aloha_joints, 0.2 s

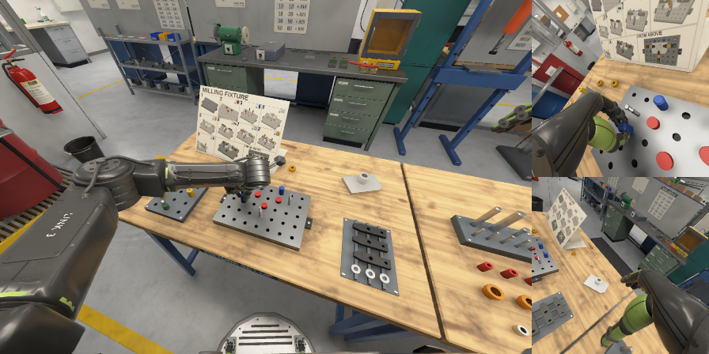R joints 64 93 -30 86 108 -87 -7, 384 -520 358, 2 21 -98, 99 15 5, 96, tips 15 -12 123, 21 106 124, 4 106 125, -13 107 122, -28 104 102. L joints 80 18 -97 96 48 -100 119, 506 71 59, -1 1 -100, -77 -64 0, 12, tips 15 -31 124, 24 -58 125, 6 -58 125, -11 -43 56, -22 -42 51. Torso joints 460. Base. Head -1 46. Camera 102 -5 570, 69 -1 -72, -2 -100 0
[1.400, 0.306, -1.694, 1.668, 0.831, -1.747, 2.075, 0.12, 0.015, -0.031, 0.124, 0.024, -0.058, 0.125, 0.006, -0.058, 0.125, -0.011, -0.043, 0.056, -0.022, -0.042, 0.051, 1.119, 1.625, -0.517, 1.494, 1.879, -1.527, -0.115, 1.00, 0.015, -0.012, 0.123, 0.021, 0.106, 0.124, 0.004, 0.106, 0.125, -0.013, 0.107, 0.122, -0.028, 0.104, 0.102, 0.460, 0.000, 0.000, 0.000, -0.018, 0.804]

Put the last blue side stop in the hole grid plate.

[1.394, 0.305, -1.699, 1.661, 0.826, -1.740, 2.077, 0.00, 0.017, -0.049, 0.118, 0.023, -0.052, 0.123, 0.006, -0.047, 0.120, -0.011, -0.043, 0.055, -0.022, -0.042, 0.051, 1.101, 1.543, -0.531, 1.462, 1.845, -1.500, -0.173, 1.00, 0.015, -0.012, 0.123, 0.021, 0.106, 0.124, 0.004, 0.106, 0.125, -0.013, 0.107, 0.122, -0.028, 0.104, 0.102, 0.462, 0.000, 0.000, 0.001, -0.018, 0.804]
